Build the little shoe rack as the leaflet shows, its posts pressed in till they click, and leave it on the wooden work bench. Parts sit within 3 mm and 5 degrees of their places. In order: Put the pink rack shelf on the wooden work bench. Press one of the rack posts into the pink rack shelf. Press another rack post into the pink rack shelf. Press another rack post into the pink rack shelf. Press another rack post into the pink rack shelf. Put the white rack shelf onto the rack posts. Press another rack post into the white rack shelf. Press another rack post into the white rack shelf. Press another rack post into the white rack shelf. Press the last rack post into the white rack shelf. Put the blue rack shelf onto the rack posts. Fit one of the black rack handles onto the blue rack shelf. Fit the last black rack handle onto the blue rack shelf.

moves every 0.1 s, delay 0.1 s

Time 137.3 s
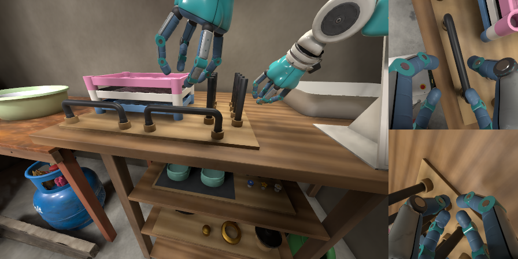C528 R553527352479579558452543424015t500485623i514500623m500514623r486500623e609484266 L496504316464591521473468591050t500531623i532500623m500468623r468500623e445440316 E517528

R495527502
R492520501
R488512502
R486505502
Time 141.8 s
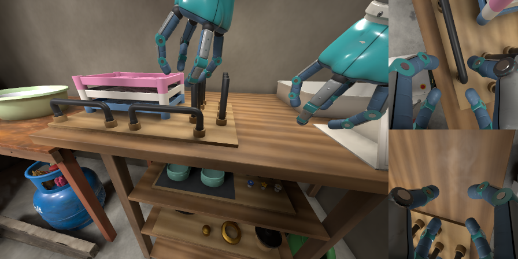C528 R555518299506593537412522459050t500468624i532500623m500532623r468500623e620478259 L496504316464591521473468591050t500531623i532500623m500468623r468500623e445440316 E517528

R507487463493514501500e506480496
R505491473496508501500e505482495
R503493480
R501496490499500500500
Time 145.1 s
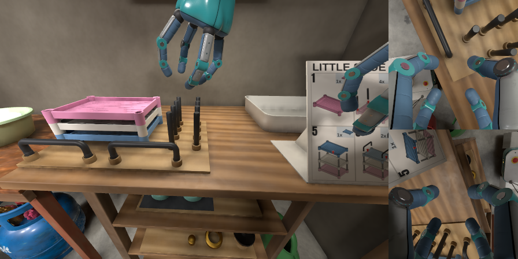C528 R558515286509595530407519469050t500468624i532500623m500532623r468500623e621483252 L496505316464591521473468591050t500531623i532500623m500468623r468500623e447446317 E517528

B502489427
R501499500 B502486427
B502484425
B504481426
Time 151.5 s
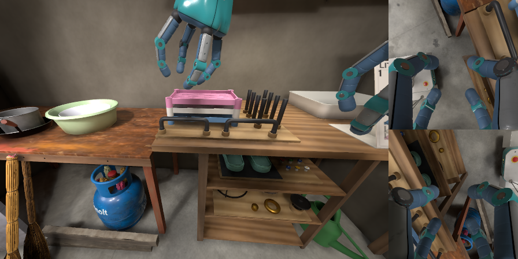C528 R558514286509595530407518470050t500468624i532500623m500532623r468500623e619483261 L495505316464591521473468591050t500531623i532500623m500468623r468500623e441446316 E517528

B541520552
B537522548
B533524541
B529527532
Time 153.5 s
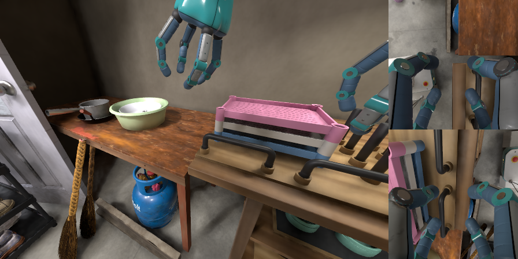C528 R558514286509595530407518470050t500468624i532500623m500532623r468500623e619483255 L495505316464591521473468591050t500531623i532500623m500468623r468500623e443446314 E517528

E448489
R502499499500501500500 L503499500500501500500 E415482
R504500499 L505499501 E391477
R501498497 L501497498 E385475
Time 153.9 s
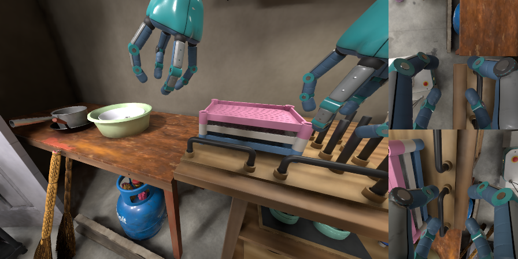C525 R543516297502595531416518449050t500468624i532500623m500532623r468500623e611484280 L476506313460591512453469583050t500531623i532500623m500468623r468500623e426447299 E504525

R498498498 L498498497 E400478
R498499500500499500500 L497499499 E431485
R498499501 L498500499500499500500
hold
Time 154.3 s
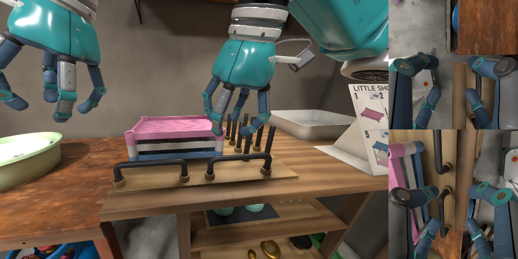C520 R512518308490595529443518420050t500468624i532500623m500532623r468500623e581486319 L444508296459591496424468557050t500531623i532500623m500468623r468500623e403449264 E481520

R500498498
hold
hold
hold
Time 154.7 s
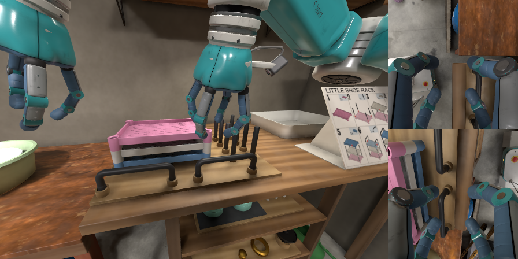C519 R509518308489595529445518418050t500468624i532500623m500532623r468500623e577486322 L442508294459591495422468555050t500531623i532500623m500468623r468500623e402449261 E479520

R501500507e507493500 L500502507e505497502
R501503517e513486500 L500506518e511495504
R502505529e518481499 L500511529e516502509
R503507536500501500500e518486498 L500515536500501500500
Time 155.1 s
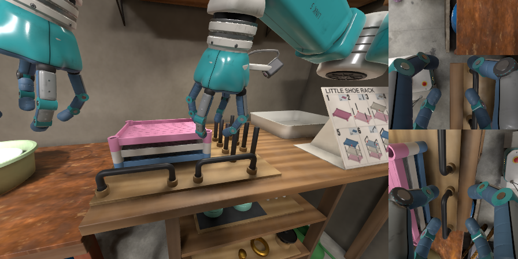C519 R509519313489595529445518418050t500468624i532500623m500532623r468500623e582481322 L442510299459591494422468554050t500531623i532500623m500468623r468500623e406448263 E479520

R503507542 L500517542
R503509544 L500519545
R503509544500501500500 L500518545501501500500
R503508542 L500518543
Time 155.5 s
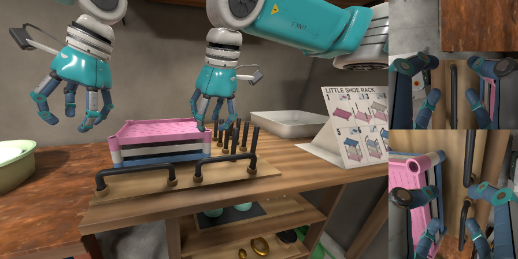C519 R511523332489595529445518419050t500468624i532500623m500532623r468500623e587480321 L442518317459591494423469555050t500531623i532500623m500468623r468500623e417457269 E479520

R502506537 L500516538
R502505531 L500514533
R501504523 L500510525
R501502515 L500505516501501501500
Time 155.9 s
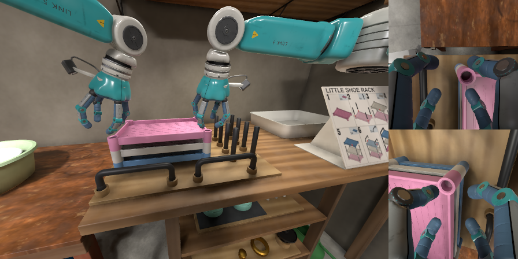C519 R511526347490595529444518419050t500468624i532500623m500532623r468500623e587482321 L442525333459591495423469556050t500531623i532500623m500468623r468500623e431466273 E479520

R501500507500501500500 L500502507
L500500502
hold
hold
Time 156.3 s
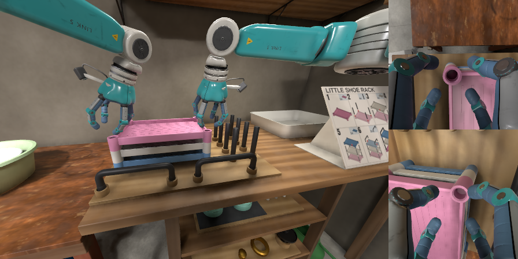C519 R512527350490595529443518420050t500468624i532500623m500532623r468500623e587482321 L441527337459591496424468556050t500531623i532500623m500468623r468500623e434468274 E479520

R500506500t500505500i495500500m500495500r505500500 L501505499t500495500i496500500m500504500r504500500
R500514500t500506500 L501513499t500494500i495500500m500505500r505500500
R500519500t500506500i495500500m500495500r505500500 L502519499
R501520500t500506500i494500500m500495500r506500500 L501519499500499500500t500494500i495500500m500505500r505500500
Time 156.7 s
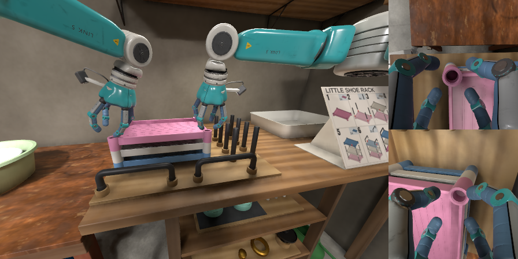C519 R511531351490595529443518420042t500473624i528500623m500528623r472500623e587485321 L442531337459591496424468556042t500527623i529500623m500472623r471500623e435471274 E479520

R501516500t500506500i495500500m500495500r505500500 L501516499t500494500i495500500m500505500r505500500
R500511500t500506500i495500500m500495500r505500500 L501511499t500494500i495500500m500505500r505500500
R500505499t500506500i494500500m500494500r506500500 L501505499t500494500i495500500m500505500r504500500
R500501499t500506500i494500500m500494500r506500500 Lt500499500i495500500m500505500r503500501
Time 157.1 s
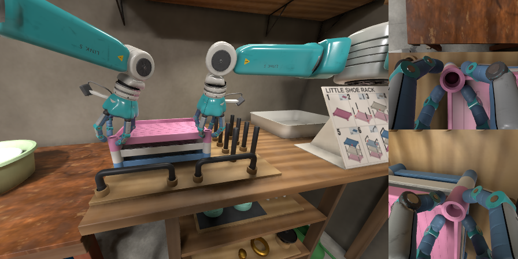C519 R512538351490595529443518420030t500480624i523500623m500523623r477500623e586488320 L442537337459591496423468555031t500521624i523500623m500477623r479500622e436474274 E479520

Rt500501500i500500499m500494500r506500500 Li499500500m500505500
R500499499t500500499m500499500r506500500 Lm500501500r499500502
Rt500505498i496500499m500497499r502500499 Lt500492497i493500497m500506497r502500499
Rt500510496i489500496m500491496r507500496 L500502498t500488495i486500494m500512494r507500497
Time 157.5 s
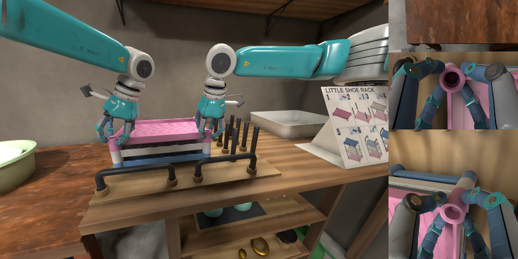C519 R512538351490595529443518420027t500480624i523500623m500520624r482500624e587488320 L442537337459591496423468555029t500521624i523500624m500479624r482500622e436474274 E479520

Rt500513495i484500495m500487494r512500494 Lt500485494i481500492m500517492r512500495
Rm500487494r512500494 Lm500516493r511500495
Lt500487494i483500492m500515493
Rt500512495i485500494m500485494r513500494
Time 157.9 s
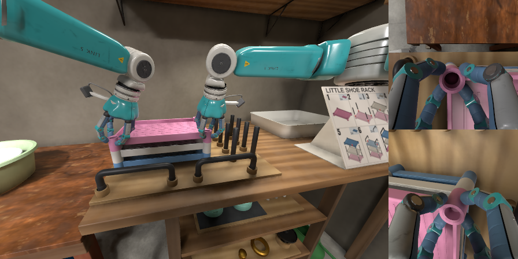C519 R512538351490595529443518420024t500482624i520500623m500519623r482500623e587488320 L442537337459591496423468555025t500519624i521500623m500480622r483500621e436474274 E479520

R499497499i485500493m500485493r514500493 L500499498
R498489499t500513494i484500493 L499492498
R495480498m500484492r515500492 L496483497
R488475495t500514493i482500492m500482491r517500491 L489476495t500489495i486500494m500513495r508500497
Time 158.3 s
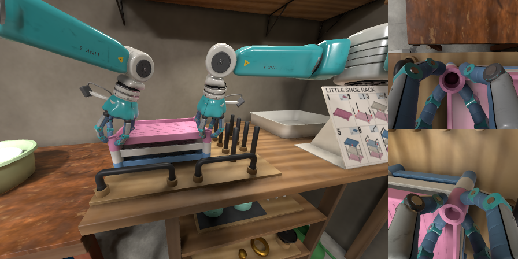C519 R511536351490595529443518420024t500482624i520500623m500519623r482500623e586486320 L442535337459591495423468556026t500519624i521500623m500480622r483500621e434472274 E479520

R481475491501502500500 L481475494500501500500t500490495i488500494m500511495r507500497
R473479485501505500500 L472480495500505500500t500490496i488500495m500510496r506500498
R467484479501508501500 L466485497500508500500
R463489476501508500500e461493504 L462488497500508500500
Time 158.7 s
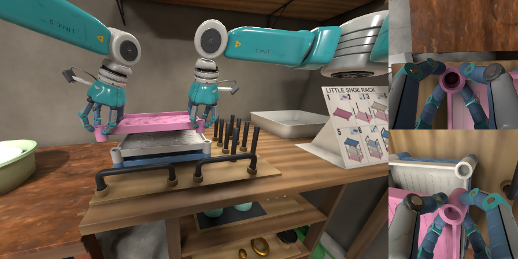C519 R502527346491595529440518422024t500482624i520500623m500519623r482500623e575483323 L432527335459591497426469559026t500519624i521500623m500480622r483500621e421465271 E479520

R460490476501508500500e457493502 L459490495500507501500t500489494i487501494m500512495r509501496
R459491476501508500500e455498498 L458491494500507501500t500488494i485501493m500514494r510501495
R459492476501507501500e453499495 L459491494500507500500t500486493i483501492m500515493r512501494
R459491477501507501500 L459491494500507500500t500488494i485501493m500513494r510501495
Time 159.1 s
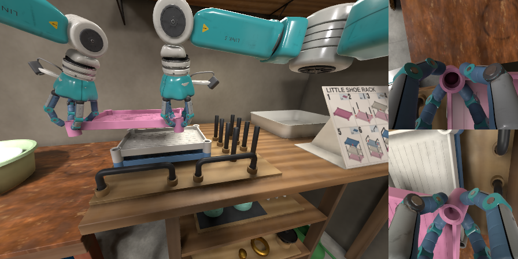C519 R485524336495595530431518430024t500482624i520500623m500519623r482500623e556482322 L414524333459591501433469567026t500519624i521500623m500480622r483500621e407461266 E479520

R459492477501507500500 L459493493500507500500t500487494i483501492m500515493r511501495
R459492477501507500500 L460492494501507501500i483501492r511501495
R459491476502507500500 L460492494500507501500t500490496i488501495m500510496r506501498
R459491477502507501500 L460491494500507501500i488501495r506501498
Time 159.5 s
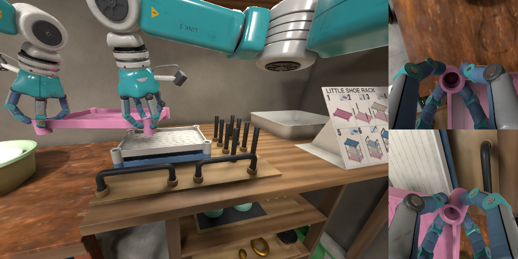C519 R467521327498595530424518437024t500482624i520500623m500519623r482500623e536479316 L396521331459591506440468574026t500519624i521500623m500480622r483500621e395459259 E479520

R460492478501507501500 L461491494500506500500i487501495m500511496r507501497
R464493479501506500500 L465492495501506500500t500488495i486501494m500513495r509501496
R469493481501505500500 L470493495501505501500t500487494i484501493m500514494r511501495
R477494486501504500500 L477494496500504501500i484501492m500516493r512501494
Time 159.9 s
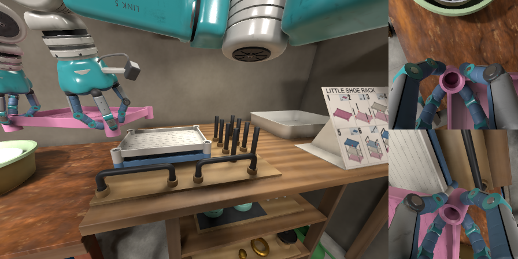C519 R450519318501595531419519445024t500482624i520500623m500519623r482500623e519476306 L381519329461591510448469579026t500519624i521500623m500480623r483500621e388458253 E479520

R485495491501503501500 L484495497500502501500i484501492r512501494
R493497496 L492497498i484501492r512501494
L498498499i484501492r512501494
hold
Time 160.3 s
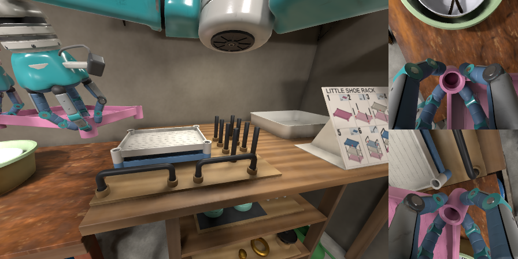C519 R444518315501595531417518448024t500482624i520500623m500519623r482500623e514474302 L375518329461591511450469581026t500519624i521500623m500480623r483500621e386458252 E479520

hold
L500498499
R501498499 B500500496
B501500488
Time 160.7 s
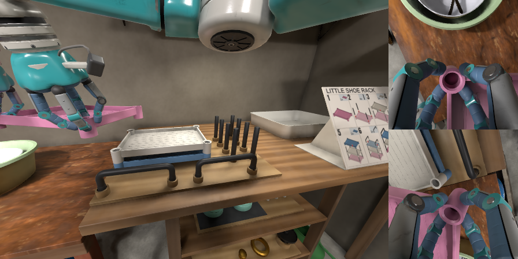C519 R444518315501595531417518448024t500482624i520500623m500519623r482500623e514474302 L375518329460591511450469581026t500519624i521500623m500480623r483500621e386458252 E479520

B502500478
R502498500i484499492 L501498500 B502499469
B502498463
R502498500 L501498500 B503497457
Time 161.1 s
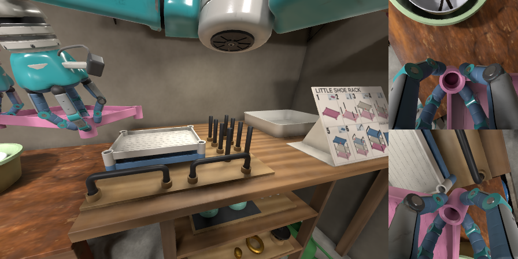C519 R444518315501595531417518448024t500482624i520500623m500519623r482500623e516475303 L375518329460591511450469581026t500519624i521500623m500480623r483500621e387458254 E479520

L501498500500501501500 B504495450
L500499501 B505493445
L500499501 B505491441
R501498500 B506489439
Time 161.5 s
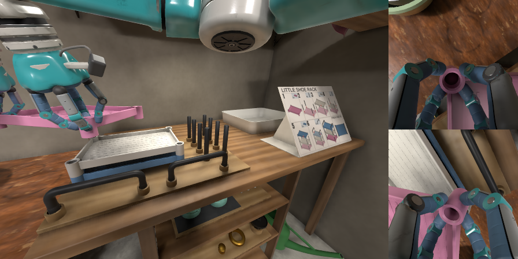C519 R444518316501595531417518448024t500482624i520500623m500519623r482500623e516475303 L375518329460591511451469581026t500519624i521500623m500480623r483500621e387458255 E479520

R501498499 B506486436
L501499501 B506483433
B507481430
Ri484499493r518499490 B508478428
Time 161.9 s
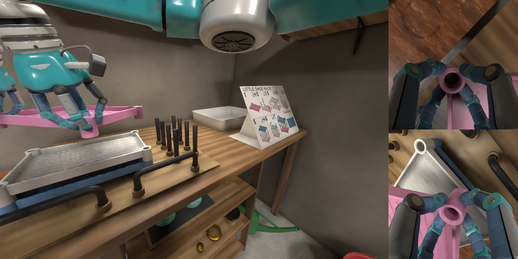C519 R445518316501595531417518448024t500482624i520500623m500519623r482500623e518475303 L375518329460591511451469581026t500519624i521500623m500480623r483500621e388458257 E479520

B509474432
R501498499 B510472433
B511468438
B511466443
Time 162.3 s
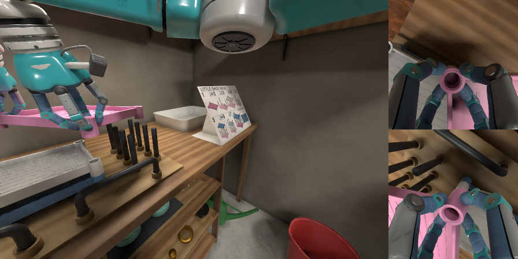C519 R445518316501595531417518448024t500482624i520500623m500519623r482500623e517475304 L375518329460591511451469581026t500519624i521500623m500480623r483500621e387458257 E479520

B511463447
B510460451
B509458453
B509455459
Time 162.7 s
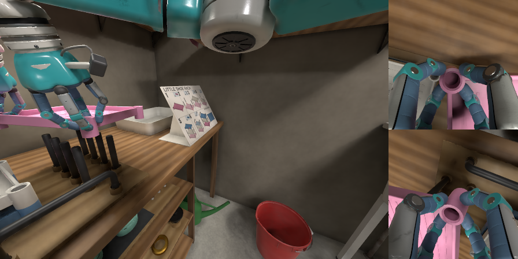C519 R445518316501595531417518448024t500482624i520500623m500519623r482500623e517475304 L376518329460591511451469581026t500519624i521500623m500480623r483500621e387458256 E479520

Ri485499494r518499490 L499498499 B508453464
B507450471
B506448477
B505446485
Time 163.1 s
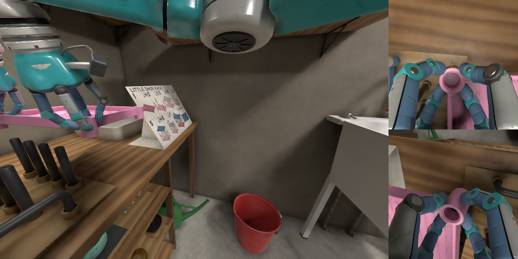C519 R445518316501595531417518448024t500482624i520500623m500519623r482500623e516475303 L376518329460591511451469581026t500519624i521500623m500480623r483500621e387458254 E479520

L499498498 B503445492
R500498498 B502443500
B501442504
hold
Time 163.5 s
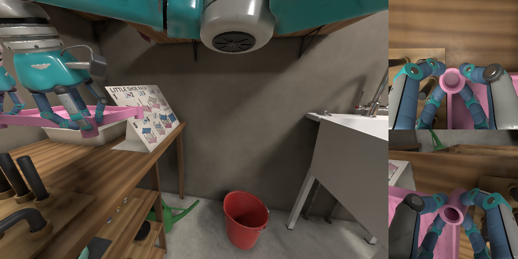C519 R445518315501595531417518448024t500482624i520500623m500519623r482500623e515475303 L375518329460591511451469581026t500519624i521500623m500480623r483500621e387458252 E479520

L499498499
hold
R501497498
L501498500
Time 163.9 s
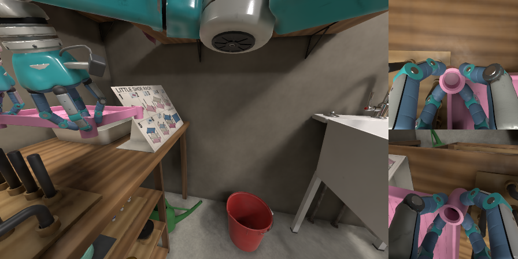C519 R444518315501595531417518447024t500482624i520500623m500519623r482500623e515475303 L375518329460591511451469581026t500519624i521500623m500480623r483500621e387458252 E479520

hold
hold
hold
hold
